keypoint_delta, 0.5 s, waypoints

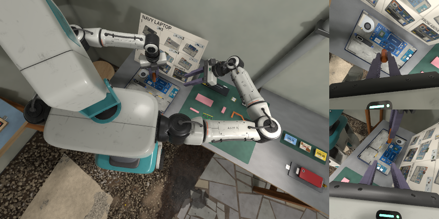R 143 765 435, -70 70 9, 13 0 99, 44. L -39 797 478, 0 100 0, 98 0 19, 20. Base. Camera 940, 3 95 32, 100 -3 0

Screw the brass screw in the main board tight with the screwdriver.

R500500500 L499504500481501514520501485 B500500500
